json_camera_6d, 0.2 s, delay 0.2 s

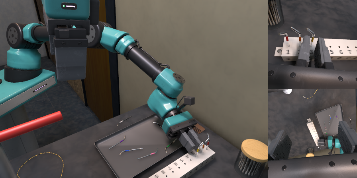R -110 -50 326, -13 87 48, -41 -49 77, 94. L 180 171 615, 43 68 -59, -90 24 -38, 13. Camera 530, 0 -85 -53
{"right": {"position": [-0.110, -0.050, 0.326], "rotation": [-0.904, 0.100, -0.416, -0.409, -0.488, 0.771], "gripper": 0.094}, "left": {"position": [0.180, 0.171, 0.615], "rotation": [0.116, -0.693, -0.712, -0.896, 0.236, -0.376], "gripper": 0.013}}

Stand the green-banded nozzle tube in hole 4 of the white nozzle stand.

{"right": {"position": [-0.110, -0.051, 0.326], "rotation": [-0.904, 0.100, -0.416, -0.409, -0.488, 0.771], "gripper": 0.094}, "left": {"position": [0.151, 0.120, 0.646], "rotation": [0.003, -0.620, -0.785, -0.950, 0.244, -0.196], "gripper": 0.025}}
